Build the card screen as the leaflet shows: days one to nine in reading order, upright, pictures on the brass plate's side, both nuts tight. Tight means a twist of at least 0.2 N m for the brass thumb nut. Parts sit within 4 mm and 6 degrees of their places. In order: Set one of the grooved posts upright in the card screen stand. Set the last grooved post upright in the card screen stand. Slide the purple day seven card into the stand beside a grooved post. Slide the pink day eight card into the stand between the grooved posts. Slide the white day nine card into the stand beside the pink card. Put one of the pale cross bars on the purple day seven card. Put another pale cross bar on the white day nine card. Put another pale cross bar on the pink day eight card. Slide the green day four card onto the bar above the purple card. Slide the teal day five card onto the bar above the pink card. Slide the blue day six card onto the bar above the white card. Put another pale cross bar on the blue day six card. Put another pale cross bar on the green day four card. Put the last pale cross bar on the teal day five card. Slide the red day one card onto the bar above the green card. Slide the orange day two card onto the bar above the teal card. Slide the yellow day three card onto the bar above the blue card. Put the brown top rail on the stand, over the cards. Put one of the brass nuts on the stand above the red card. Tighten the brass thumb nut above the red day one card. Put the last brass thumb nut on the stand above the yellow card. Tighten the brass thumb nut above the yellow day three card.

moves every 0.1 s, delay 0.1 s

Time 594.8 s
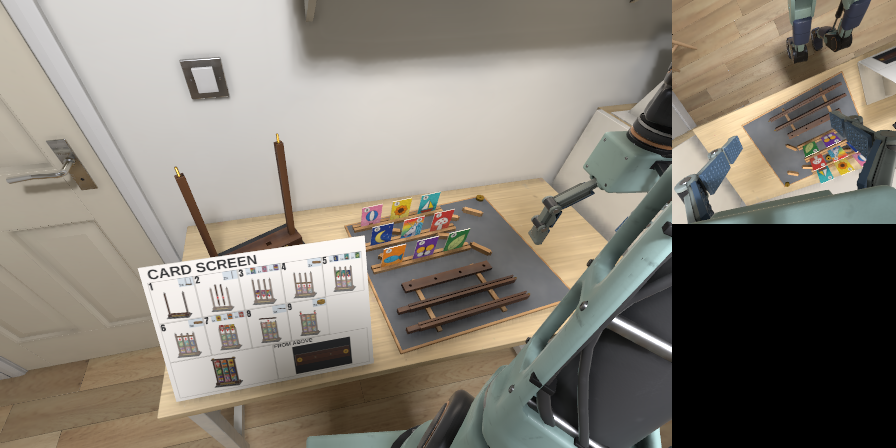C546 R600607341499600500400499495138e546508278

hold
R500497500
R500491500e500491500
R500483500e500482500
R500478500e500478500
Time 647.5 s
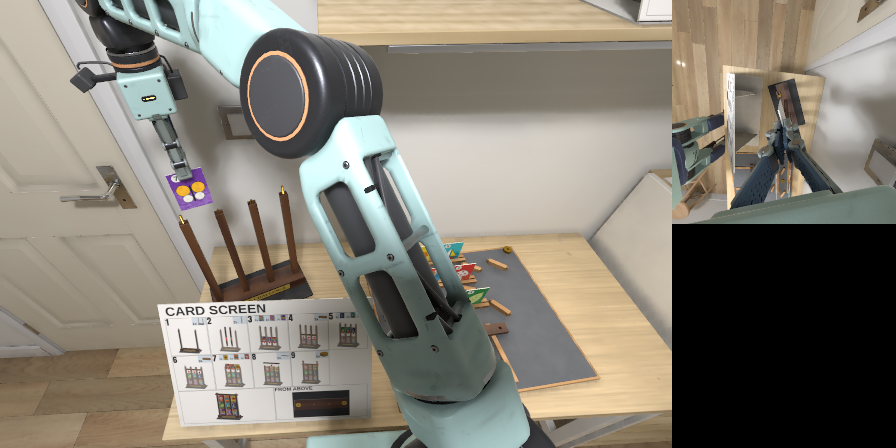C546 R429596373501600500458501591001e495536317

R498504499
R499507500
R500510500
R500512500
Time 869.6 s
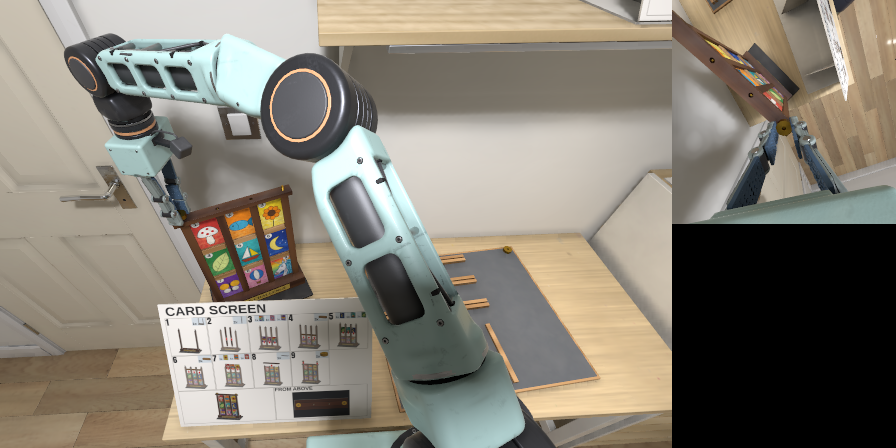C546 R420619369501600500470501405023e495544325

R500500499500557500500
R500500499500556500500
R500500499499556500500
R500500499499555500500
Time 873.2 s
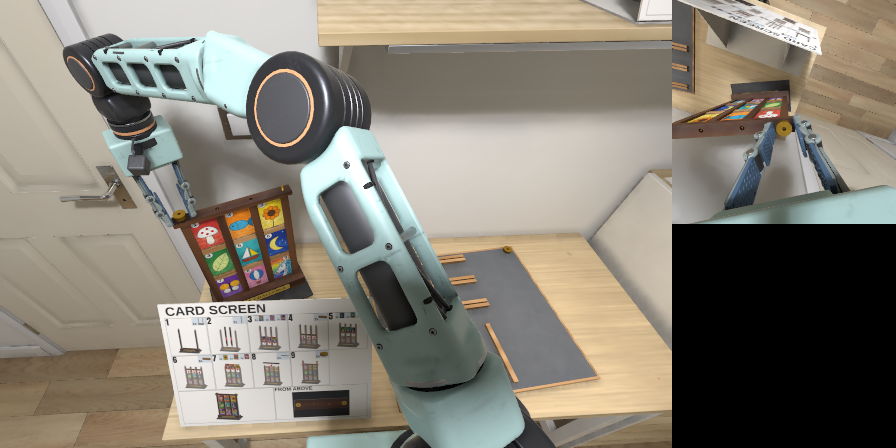C546 R420619369501600500435501424034e494543324

R500500499500445500500
R500501500500445500500
R500500500500445500500e507507509
R500500500500443500500
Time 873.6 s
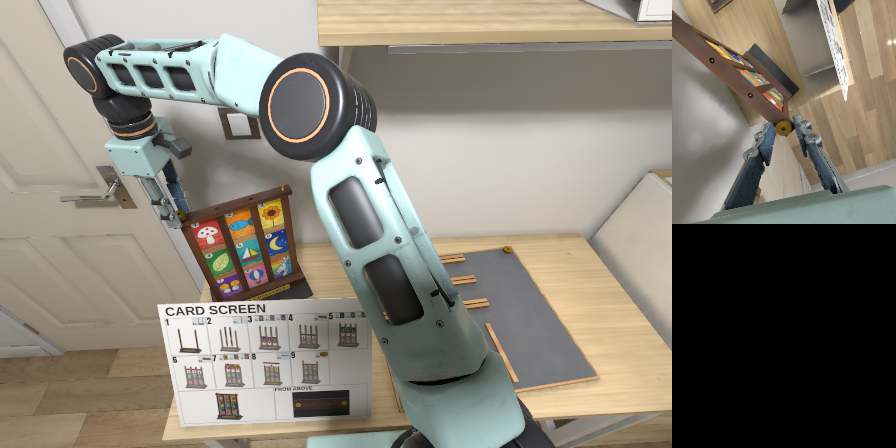C546 R420619369501600500512500401034e496545327

R500500501500443501500
R500500500500444500500
R500500499500445500500
R499500499500445500500e504509508
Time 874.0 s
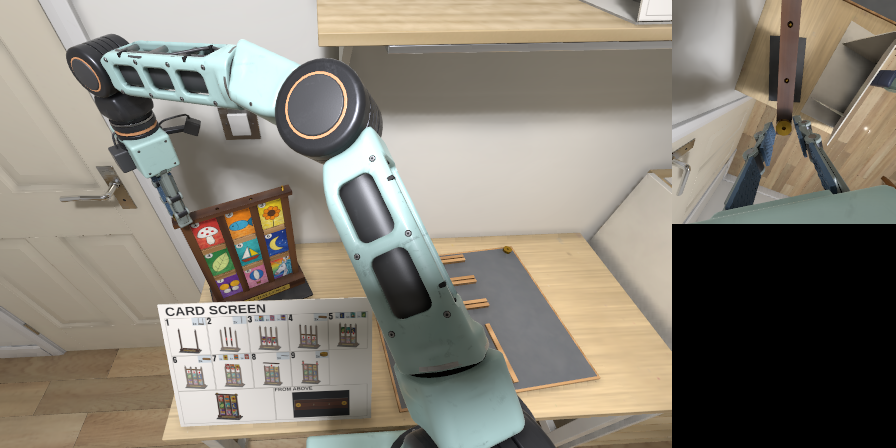C546 R420619369500600500576500435034e498547329

R500501500500443500500
R500501501500444500500
R500500500500444500500
R500499500500444500500
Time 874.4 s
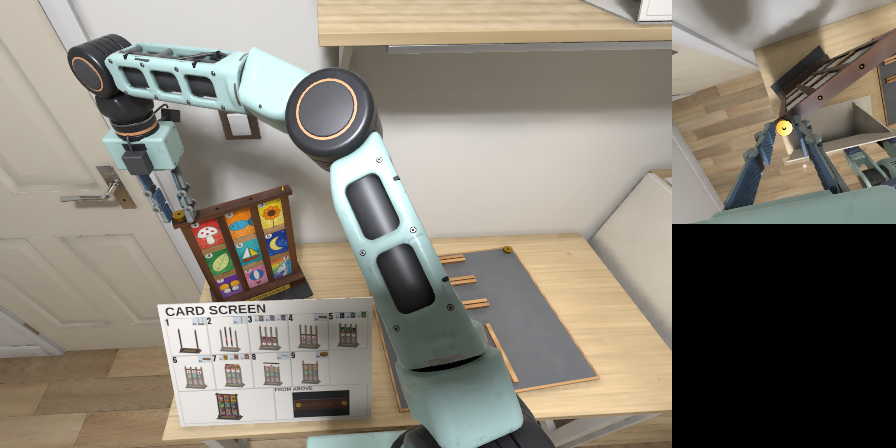C546 R420619369500600499599500514034e500550332

R500500500500445500500e502511507
R500501500500448500500
R500501500500468500500
R500500500500488500500
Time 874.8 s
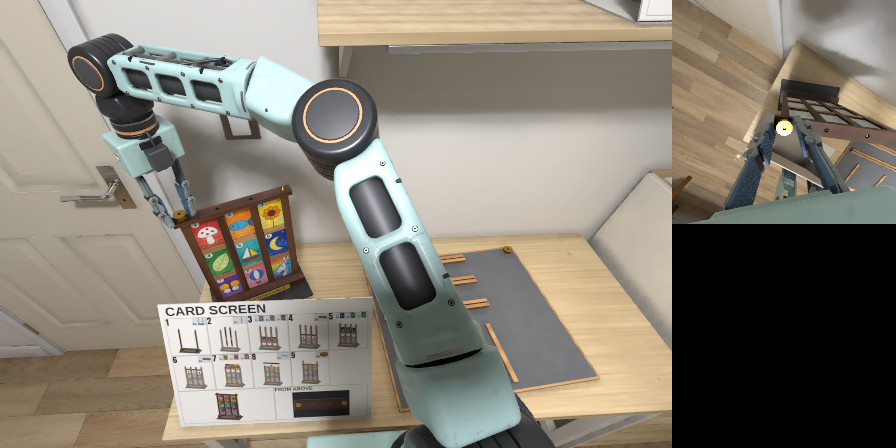C546 R420619369500600499561501579034e500554335

hold
hold
R500500500500511500466
R500499500500522500500
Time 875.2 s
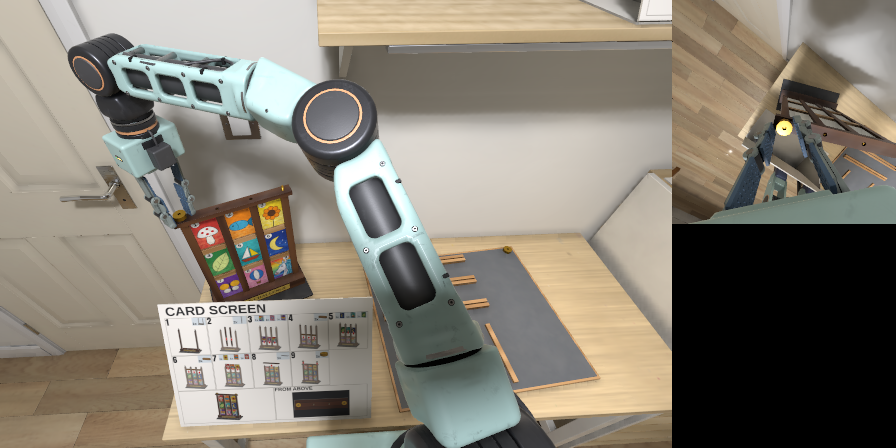C546 R420619369500600499558501581034e500555335

R500499500500537500500
R499500500500550500500
R499500500500555500500e499493496
R499500500500555500500
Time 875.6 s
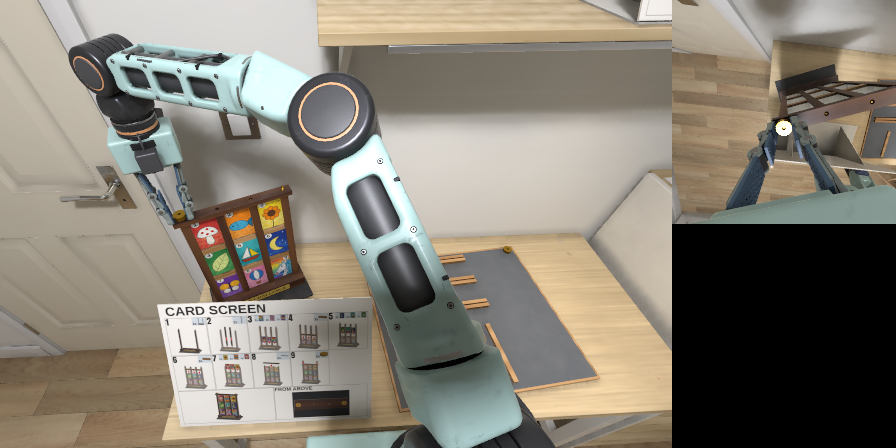C546 R420619369500600499595500533025e500552333

R500500500500556500500
R500500500500556500500
R500500500500556499500e496494493
R500500500500555499500
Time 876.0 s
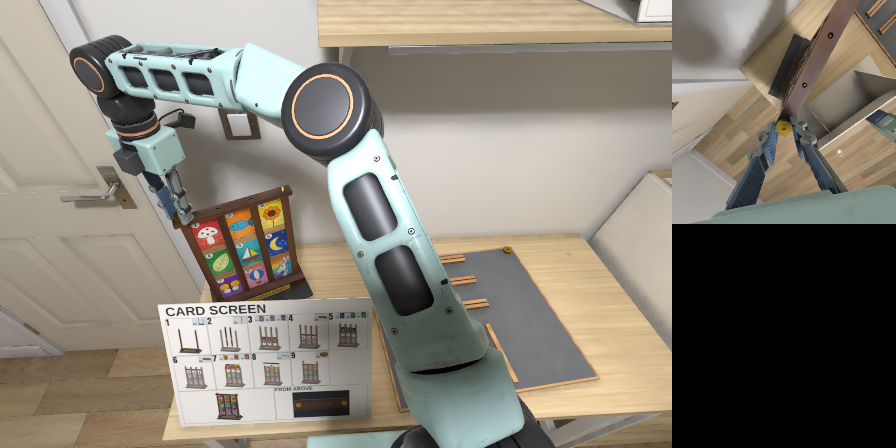C546 R420619369500600500587500452025e499548331

R500500500500556499500
R500500500500557500500
R500500500500556500500e496495494
R500500500500556499500
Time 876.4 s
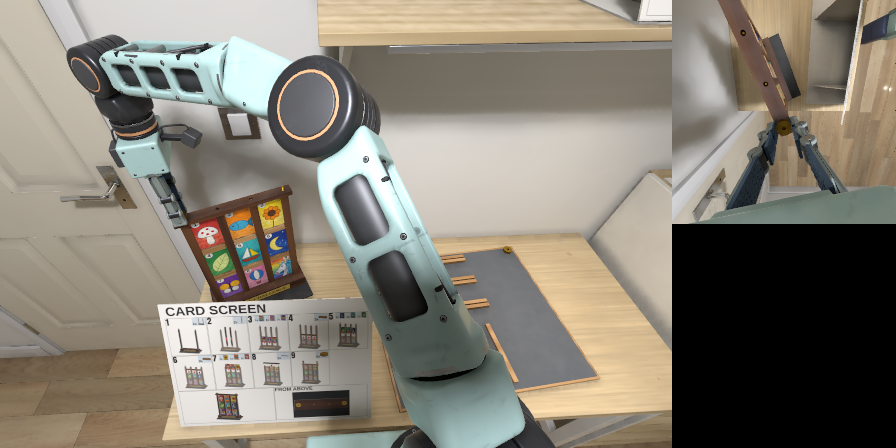C546 R420619369500600500522500402025e497545327

R500500500500556499500
R501500500500556500500
R501500500500556500500
R501500499500556499500
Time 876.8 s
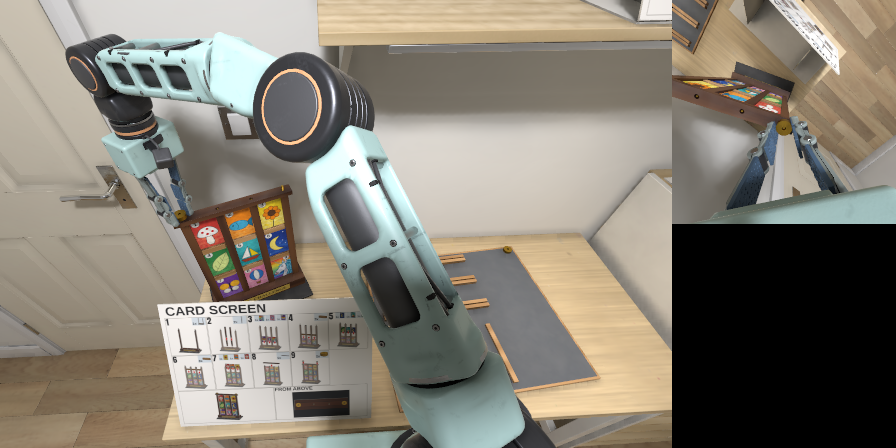C546 R420619369501600500434500425025e494543323

R500500499500557499500e495497495
R500500499500555500500
R500500499500556500500
R500500499500556499500
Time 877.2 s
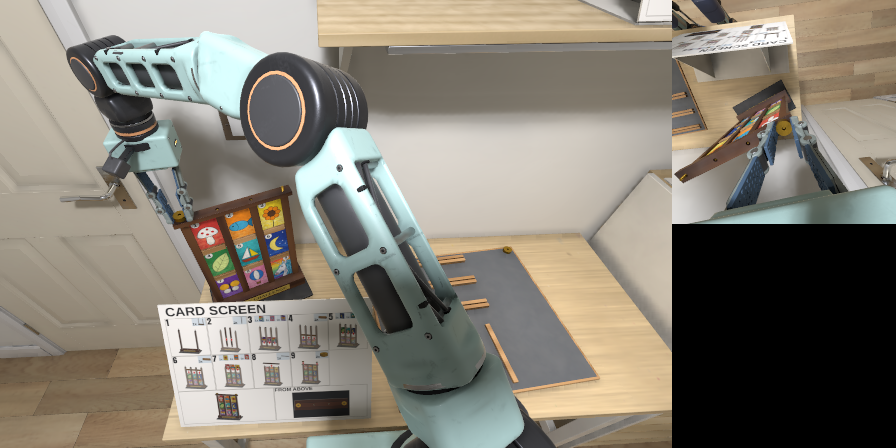C546 R420619369501600499401501490025e492542322

R500500499500556499500
R500500499500555500500
R500500499500556500500
R500500499500557499500
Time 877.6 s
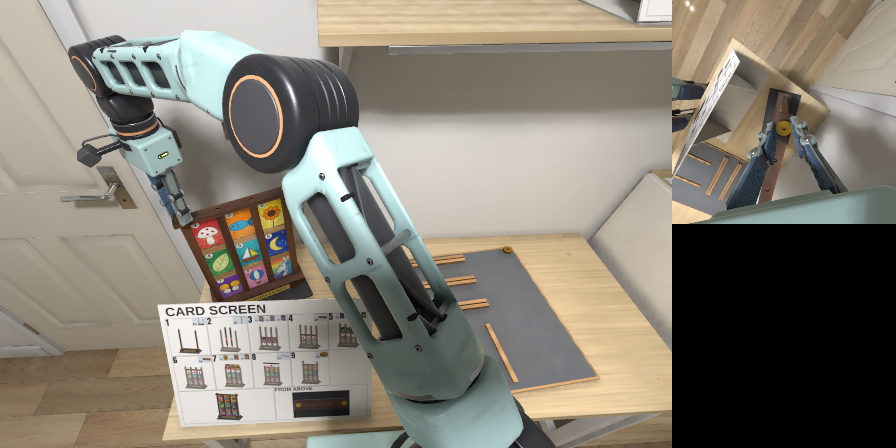C546 R420619369501600499426501567025e490540318

R500500499500557499500e495499495
R500500499500556500500
R500500499499556500500
R500500500499552500500
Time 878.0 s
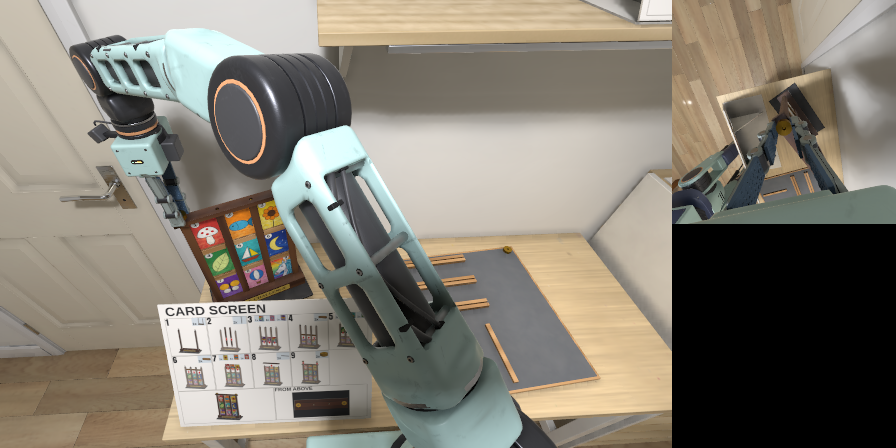C546 R420619369500600499502501600025e488538315

R500500500500533499500
hold
hold
R500500500500500500500
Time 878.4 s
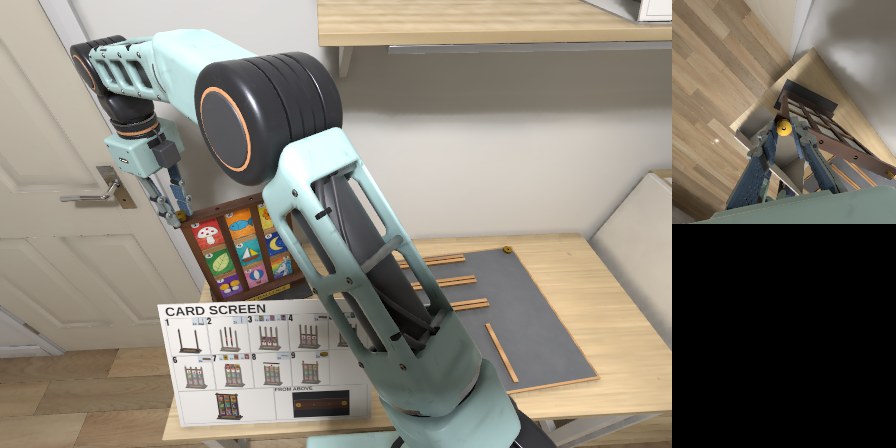C546 R420619369500600498540501592025e486538313

R500500500500498500515
R500500500500490500509
R500499500500479500500
R500499500500464501500
R500499500500451501500
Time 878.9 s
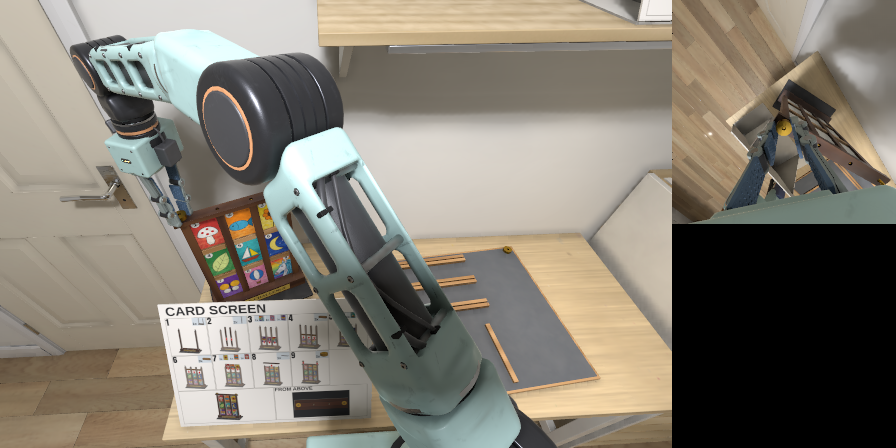C546 R420619369500600498525502597025e486538314

R500500500500445500500
R499501500500444500500e507505510
R500501500500444500500
R501500500500444501500
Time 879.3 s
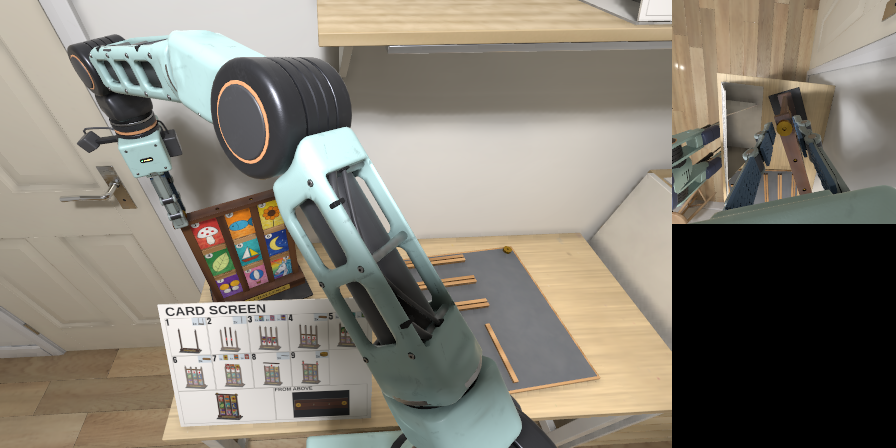C546 R420619369501600498449502586034e489539317

R500500499500445501500
R500500500500444500500
R500500500500444500500
R500500501500444500500
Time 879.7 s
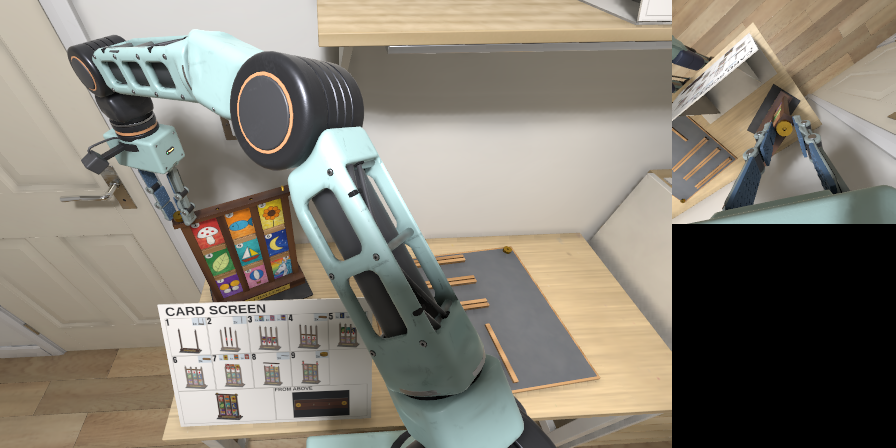C546 R420619369501600499402501520034e491541320

R500500500500444500500e507506509
R500500500500444500500
R500500500500444500500
R500500500500445501500
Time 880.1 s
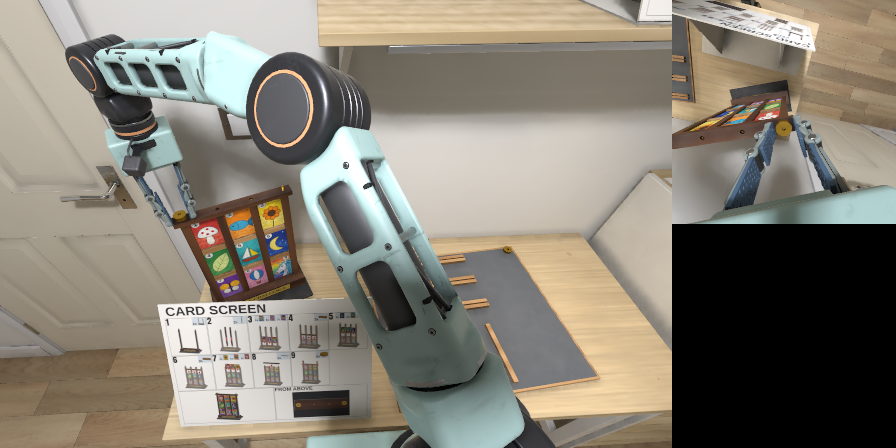C546 R420619369501600499427501432034e494543324

R500500500500444501500
R500500500500445500500
R499500499500444500500e505509509
R500500500500444500500
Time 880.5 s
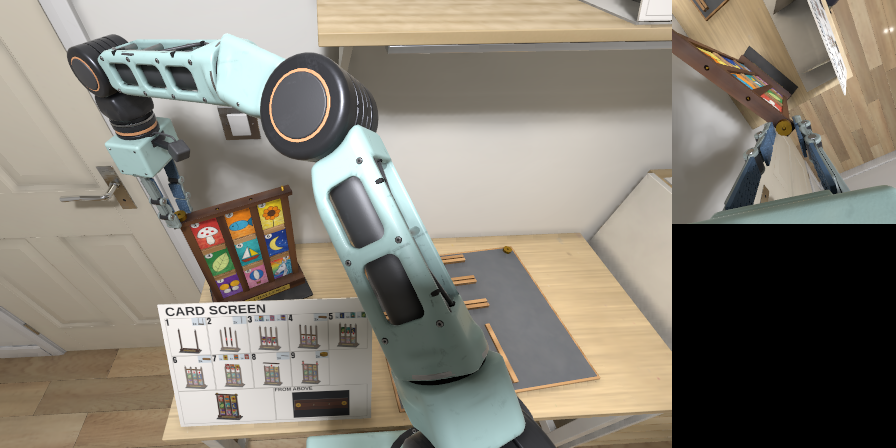C546 R420619369501600500502500400034e497545327

R501500501500444500500
R500500500500445500500
R499500500500445501500
R500501500500444501500
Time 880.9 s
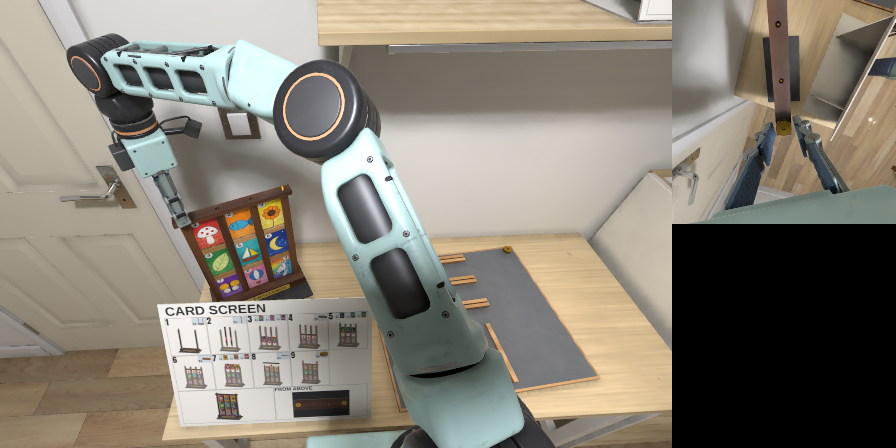C546 R420619369500600499576499435034e498548330

R500501500500444500500e504510508
R500500500500445500500
R500500500500444501500
R500500500500443501500
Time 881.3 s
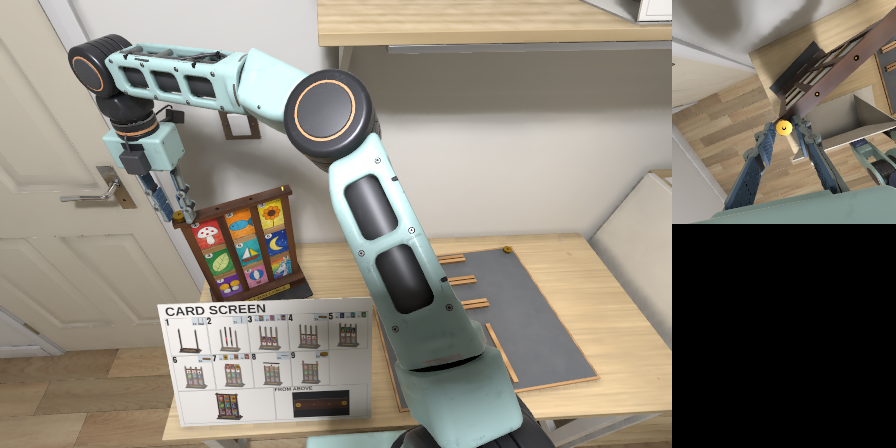C546 R420619369500600499600500503034e499551332

R500500500500445500500
R499500500500449500500e501510505
R500500499500467500500
hold
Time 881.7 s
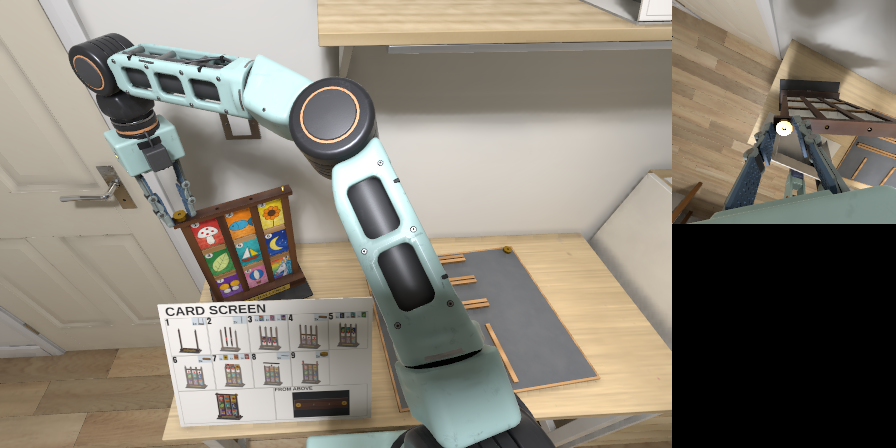C546 R420619369500600498561501579034e500555335

hold
hold
R500501500500510500466
R500501500500522500500
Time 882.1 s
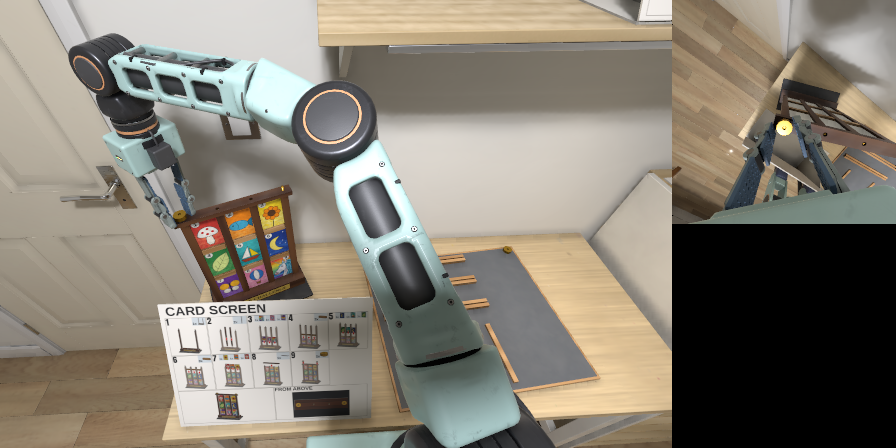C546 R420619369500600498557501582034e500555335

R500500500500537500500
R499500500500549500500
R499500500500555500500e499493496
R500500500500556499500
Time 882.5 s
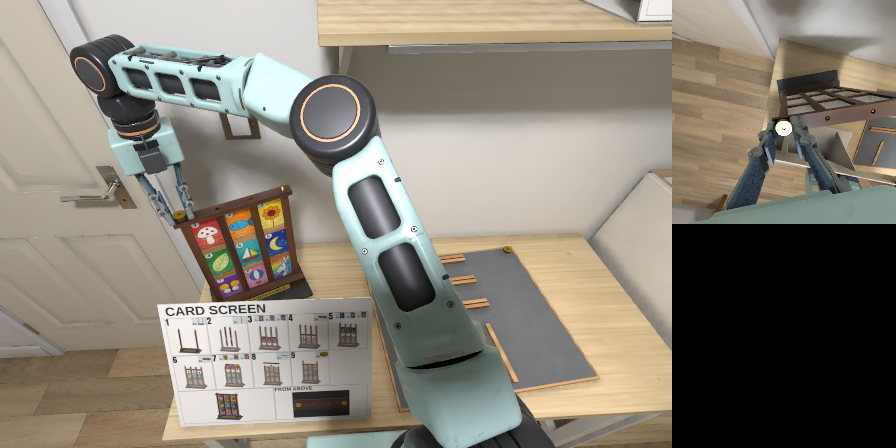C546 R420619369500600499594501533023e500552333

R500500500500556499500
R500500500500556499500
R500500500500556499500
R500500500500556499500e496496495
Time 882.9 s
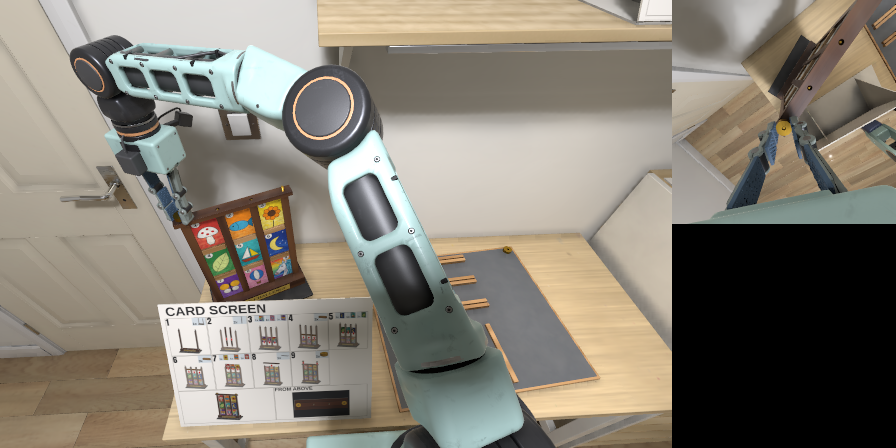C546 R420619369500600499587500451023e498548330

R500500500499556499500
R500500500499556499500
R500500500500555499500
R501500500500556499500
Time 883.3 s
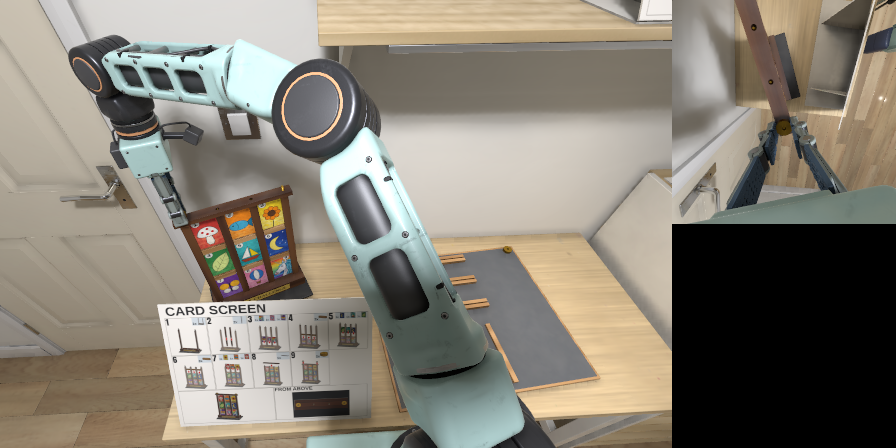C546 R420619369500600499522499402023e497545327

R501500500500556499500
R501500500499556499500
R501500500499555499500e495497495
R501500500500556499500
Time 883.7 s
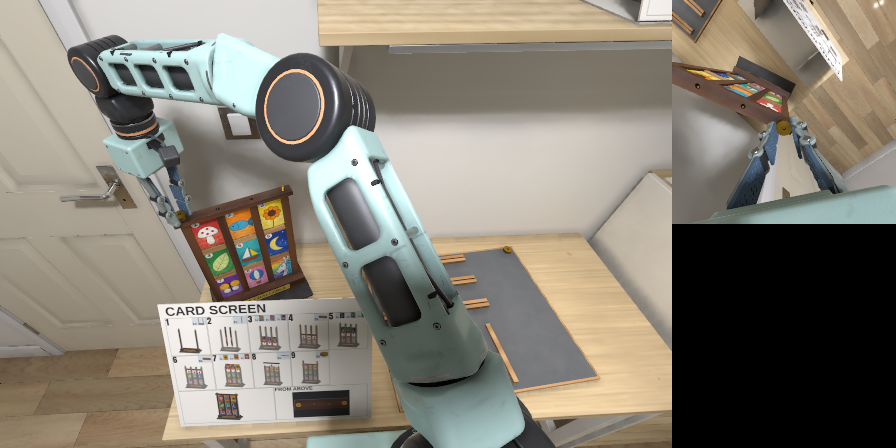C546 R420619369501600499441500419023e494543324

R501500500500556499500
R501501499500556499500
R501501499499557499500
R500501499499556499500e495499495
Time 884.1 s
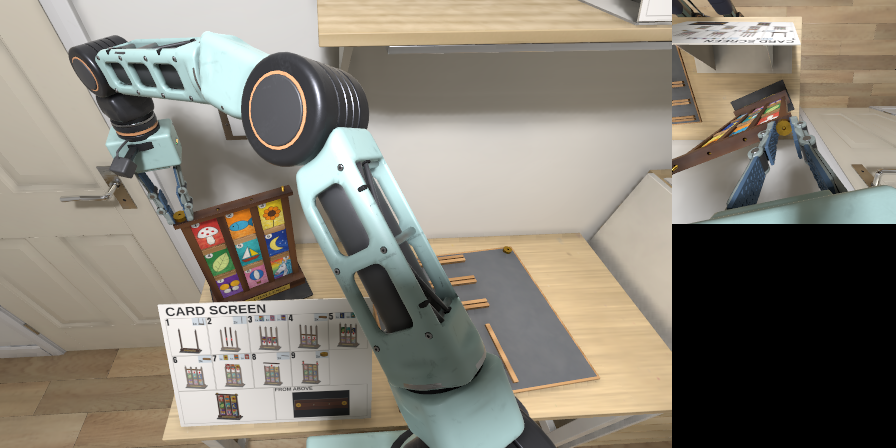C546 R420620369501600499402500479023e492541322

R500501499499556499500
R500501499500556499500
R500501499500557499500
R500501499500556499500
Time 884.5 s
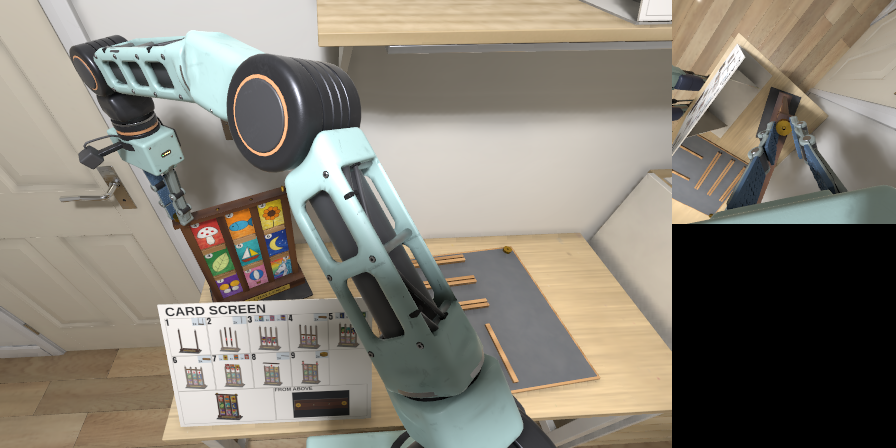C546 R420619369500600498420501560023e490540319

R500501500500555499500
R500501500500555499500e495499495
R500501500500557499500
R500501500499553500500
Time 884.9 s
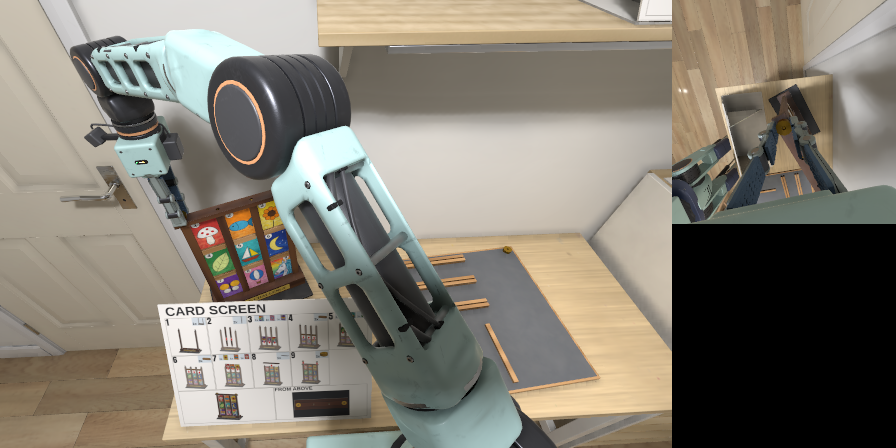C546 R420619370501600499490501600023e488538315

R500501500499534500500
hold
hold
hold
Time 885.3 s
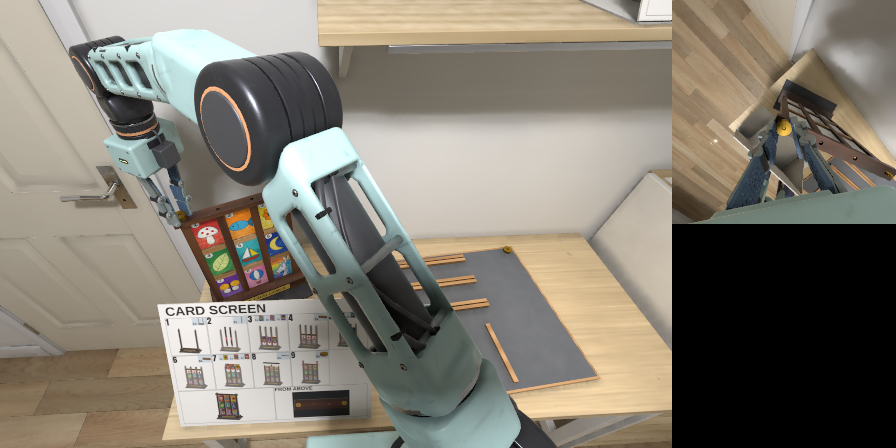C546 R420619369500600499540501592023e486538313

R500501500499489501514
R500501500499476501511
R500501500499460501500
R500502501500448501500
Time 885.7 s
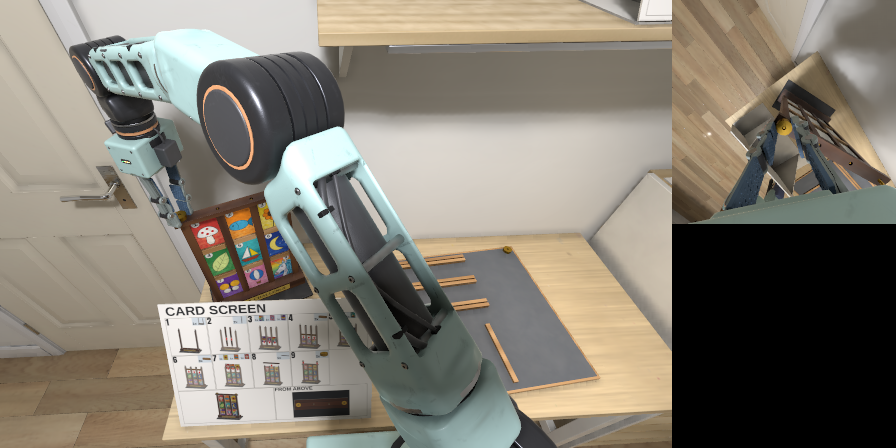C546 R420619369500600499524501597033e486538314

R499502501500442501500
R499501500500442500500
R500501501500441500500e508505511
R500499500500442501500
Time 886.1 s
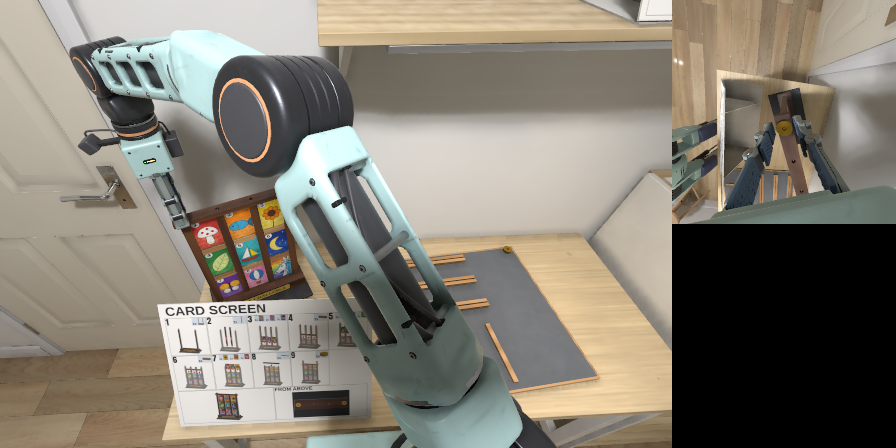C546 R420620369501600499436502577034e490540318

R501500500499442501500
R500501501500442500500
R500502501500443500500
R500501500500442500500
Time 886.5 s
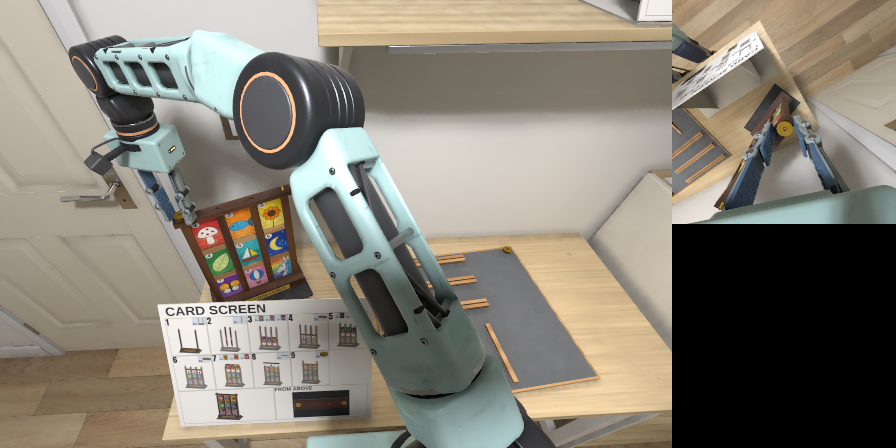C546 R420619369501600499401501511034e491541321

R500501501500441501500e507506510
R500501501499441501500
R500501500500441500500
R499502500500442500500
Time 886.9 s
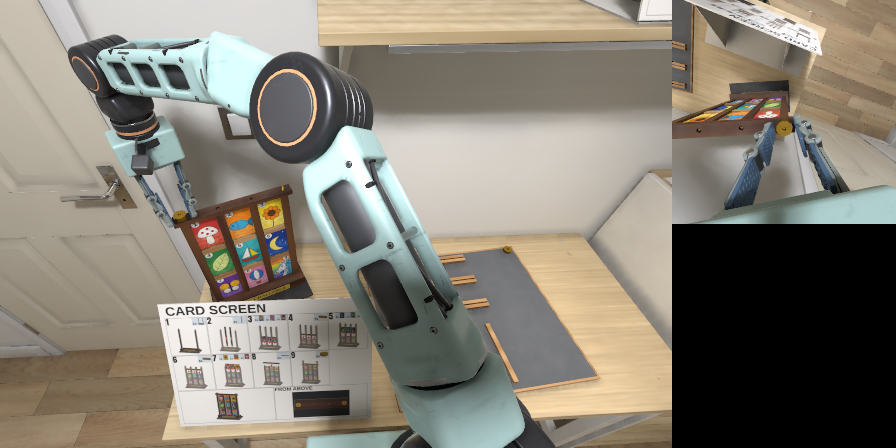C546 R420619369501600499428500431034e494543324

R499501500500442500500
R500501500500442501500e507507511
R500501500500442501500
R500501500500442501500
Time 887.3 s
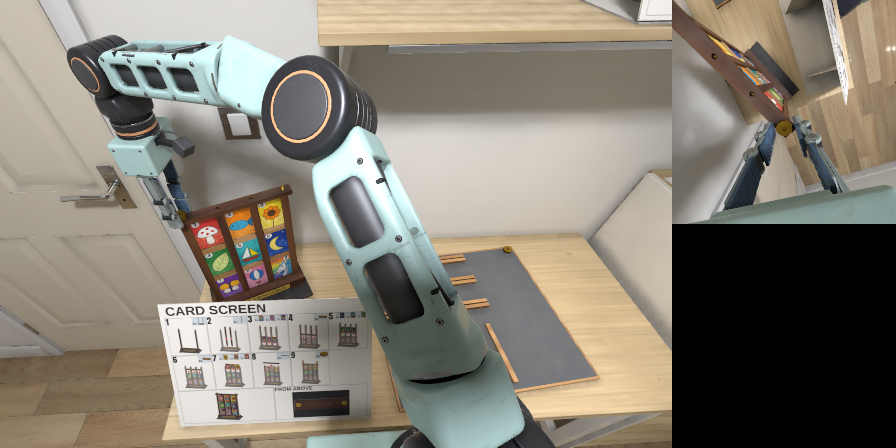C546 R420619369501600499507499400034e497545327

R499501500500441500500
R499500500500446500500
R500500500500467500500
R500501500500488500500
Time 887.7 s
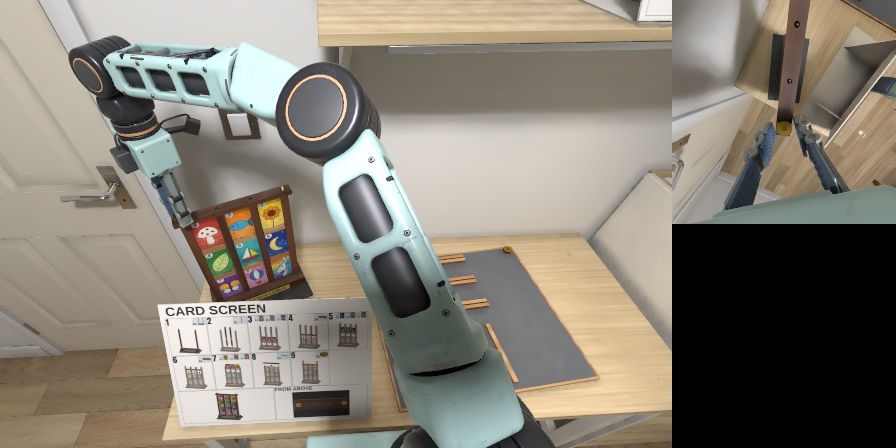C546 R420619369500600499583499445034e498549330

hold
hold
R500501501500510500466
R501501501500522500500e501499500
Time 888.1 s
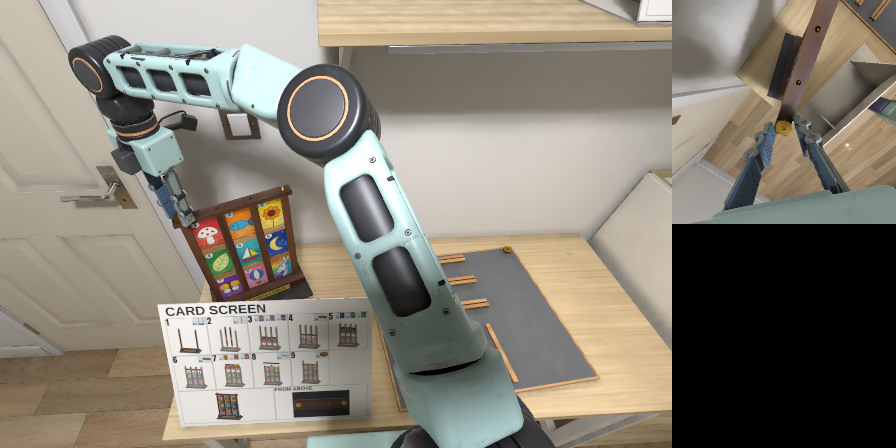C546 R420619369500600499586499449034e498549330

R500501501500537500500
R500501500500549500500
R500501500500554500500
R500501501500555499500
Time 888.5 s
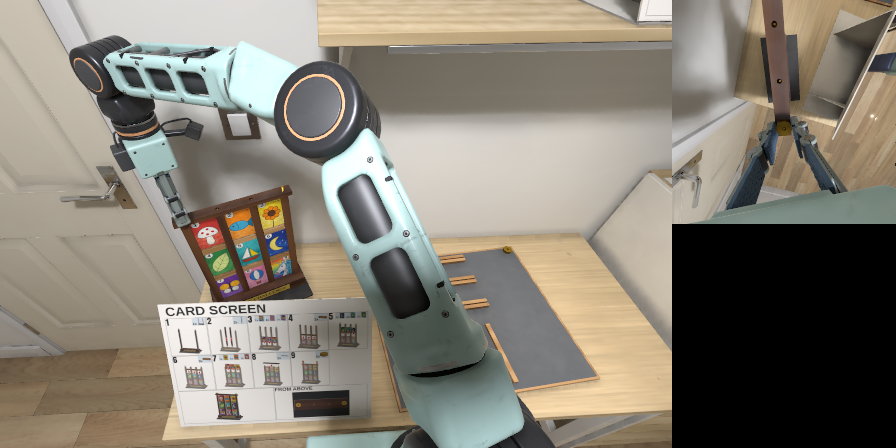C546 R420620369500600499550499413025e498547329

R500501501500556499500e495496494
R500501501499554500500
R500501501499540500500
R500501501499527500500
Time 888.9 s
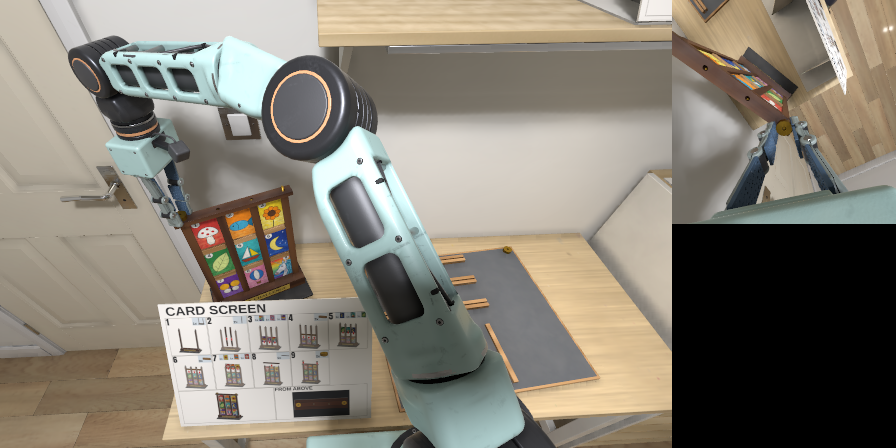C546 R420619369501600500471500404025e496544326

R501501501500521500500
R501501500500519500500
R501501500499519500500
R500500500500495500500
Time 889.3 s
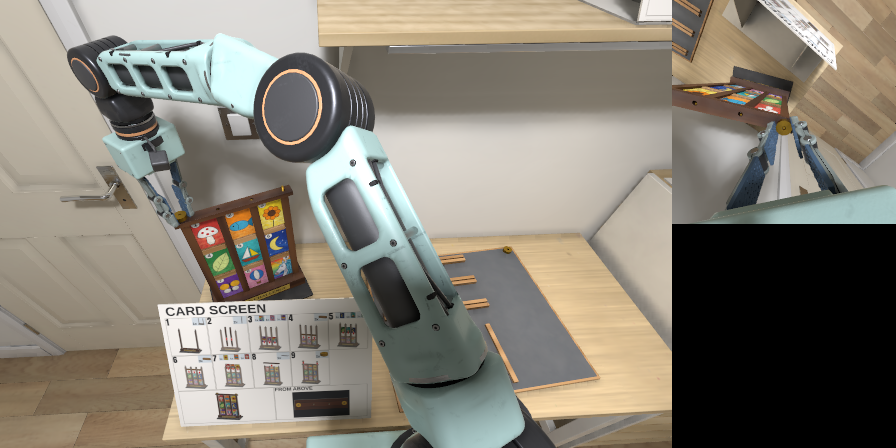C546 R420619369501600500440500420025e495543324

hold
hold
hold
hold
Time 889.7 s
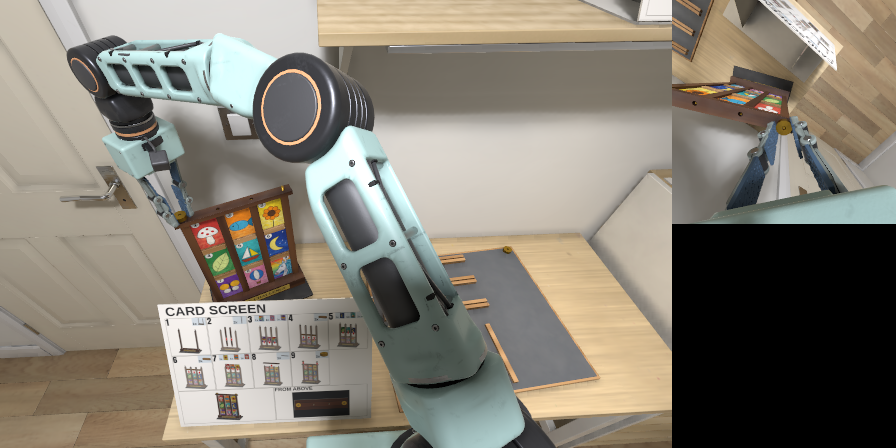C546 R420619369501600500444500417024e495543324

R500500500500503500500
R500500500500506500500
R500500500500507500500
R500500500500507500500
